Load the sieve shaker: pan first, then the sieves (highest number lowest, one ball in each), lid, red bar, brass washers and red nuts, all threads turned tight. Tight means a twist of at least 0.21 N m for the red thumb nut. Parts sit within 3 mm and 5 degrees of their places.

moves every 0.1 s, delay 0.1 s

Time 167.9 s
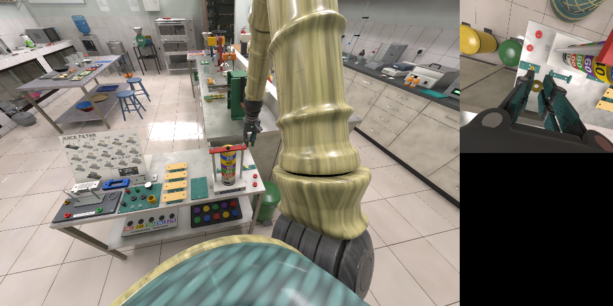C544 R526631416500600500401500483019e522472351 E459544

R484458482
R485465480
R487474480
R490483479
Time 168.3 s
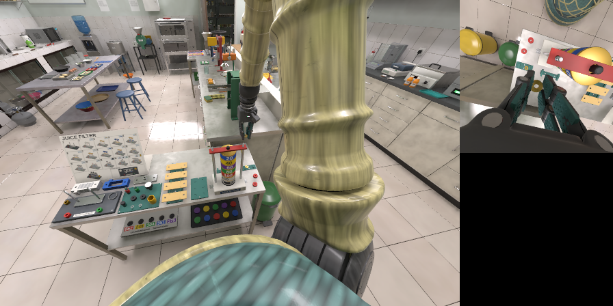C544 R519613409500600500401500483019e517461334 E459544

R493494480
R495501481
R497503489
hold
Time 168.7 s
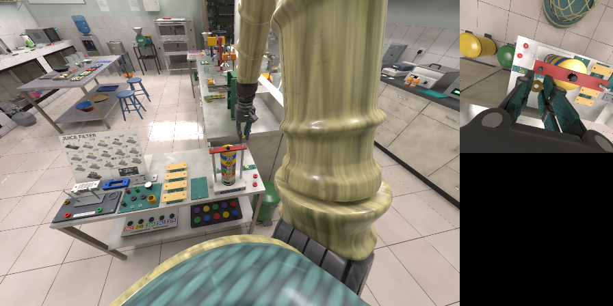C544 R515609400500600500401500483019e515457325 E459544

R500500500
hold
hold
hold
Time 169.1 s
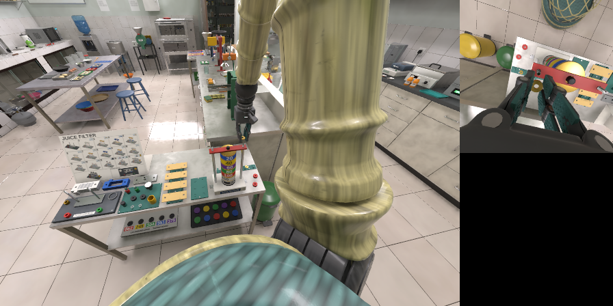C544 R515610399500600500401500483019e515457325 E459544

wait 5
R500500499
R500501497
R501502495
R501503494
